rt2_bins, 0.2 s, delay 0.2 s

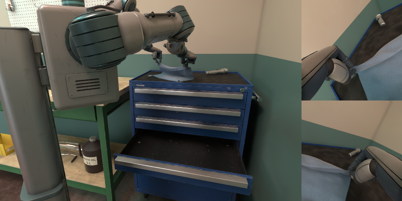R 675 272 474, 29 41 -87, 94 7 35, 0, tips 10 45 120, 17 54 121, 6 33 70, -8 28 64, -17 31 56. L 625 521 476, 22 4 -97, -96 -19 -23, 0, tips 16 -45 120, 17 -59 122, 7 -33 70, -8 -29 64, -17 -31 57. Camera -15 -597 606, 43 85 -30, 89 -46 -2

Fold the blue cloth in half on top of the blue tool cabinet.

0 128 128 128 127 128 129 255 127 128 129 128 129 129 128 128 128 128 128 128 128 128 128 128 128 128 128 128 128 255 128 128 128 128 128 128 128 128 128 128 128 128 128 128 128
